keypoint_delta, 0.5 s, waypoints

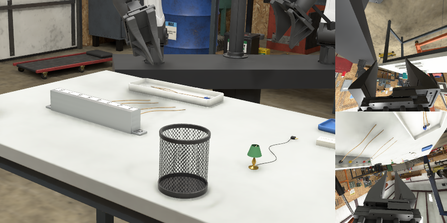R -20 275 1315, 43 48 -77, 89 -34 29, 22. L 359 280 1645, -61 78 -11, 33 13 -93, 75. Camera 389, 1 30 96, 100 -3 0

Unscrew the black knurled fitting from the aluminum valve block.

R457525485444485481427467448
